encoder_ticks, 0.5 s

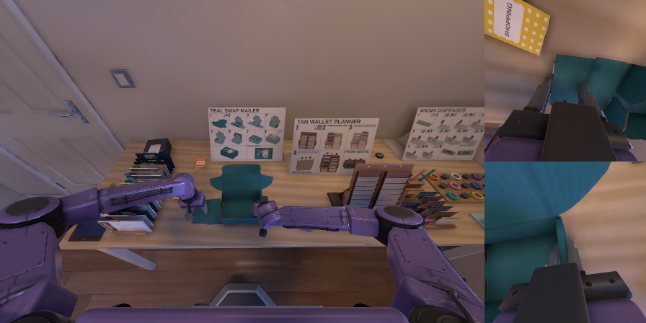R joints 61 38 80 112 -138 -85 114, 489 -89 23, 62 1 -78, 5 -100 2, 14. L joints 78 51 73 103 -82 -74 79, 459 201 16, 0 -7 -100, 5 -100 7, 56. Torso joints 800. Base. Head 0 48. Camera 128 0 715, 67 0 -74, 0 -100 0
2739,2479,2963,3318,473,1087,3344,14,2935,2628,2877,3224,1120,1207,2947,56,800,0,0,2048,2048,2593

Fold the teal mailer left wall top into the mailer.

2735,2477,2957,3314,451,1086,3351,10,2939,2606,2874,3219,1123,1204,2965,56,800,0,0,2048,2047,2592
